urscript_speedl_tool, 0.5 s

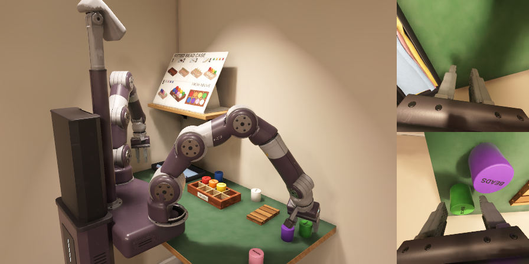R 376 567 926, 30 85 43, -81 -1 58, 63. L -297 511 1451, 4 100 0, -99 4 -16, 27. Base. Camera 613, 0 24 97, 100 0 0

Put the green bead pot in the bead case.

speedl(in_tool([0.000, 0.001, 0.000, 0.00, 0.00, 0.00]), a=5) # right
rq_move(105) # right
speedl(in_tool([0.000, 0.000, 0.000, 0.00, 0.00, 0.00]), a=5) # left
rq_move(181) # left
set_base([0.000, 0.000, 0.000])
